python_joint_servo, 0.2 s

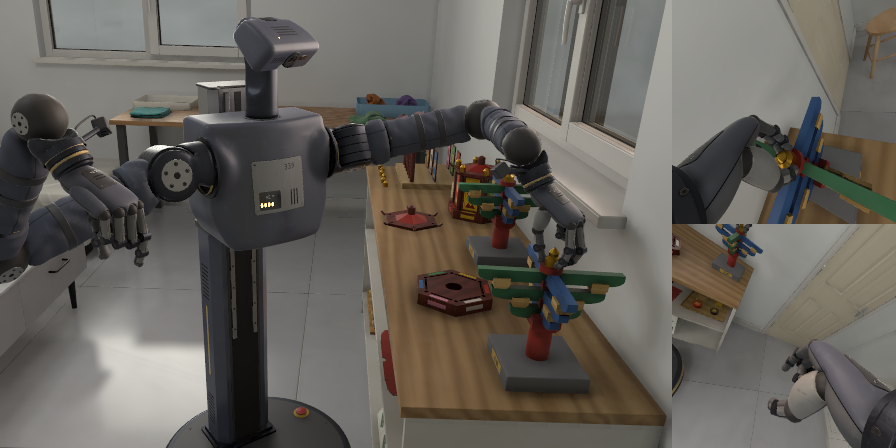R joints 9 70 44 121 103 -108 -4, 341 -401 332, 1 0 -100, 82 57 0, 29, tips 15 16 125, 15 77 126, 7 43 74, -10 40 66, -22 39 59. L joints 116 61 -110 102 74 -67 54, 590 324 250, 0 0 -100, -99 -15 0, 22, tips 18 -28 124, 24 -64 125, 6 -67 125, -10 -41 61, -21 -40 55. Torso joints 616. Base. Camera 1184 -625 694, -76 55 -35, 58 81 3
right.servo_j([0.156, 1.226, 0.761, 2.106, 1.796, -1.883, -0.064])
right.gripper.move(0.029)
right.move_thumb(0.015, 0.016, 0.125)
right.move_index(0.015, 0.077, 0.126)
right.move_middle(0.007, 0.043, 0.074)
right.move_ring(-0.010, 0.040, 0.066)
right.move_little(-0.022, 0.039, 0.059)
left.servo_j([2.031, 1.056, -1.926, 1.779, 1.292, -1.164, 0.939])
left.gripper.move(0.022)
left.move_thumb(0.018, -0.028, 0.124)
left.move_index(0.024, -0.064, 0.125)
left.move_middle(0.006, -0.067, 0.125)
left.move_ring(-0.010, -0.041, 0.061)
left.move_little(-0.021, -0.040, 0.055)
torso.move(0.616)
base.move(0.000, 0.000, 0.000)

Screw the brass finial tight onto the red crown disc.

right.servo_j([0.156, 1.228, 0.757, 2.108, 1.796, -1.880, -0.062])
right.move_little(-0.021, 0.040, 0.059)
left.servo_j([2.017, 1.095, -1.912, 1.751, 1.378, -1.069, 0.690])
left.gripper.move(0.007)
left.move_thumb(0.014, -0.042, 0.120)
left.move_index(0.023, -0.058, 0.123)
left.move_middle(0.006, -0.062, 0.123)
left.move_ring(-0.010, -0.042, 0.059)
left.move_little(-0.021, -0.041, 0.054)
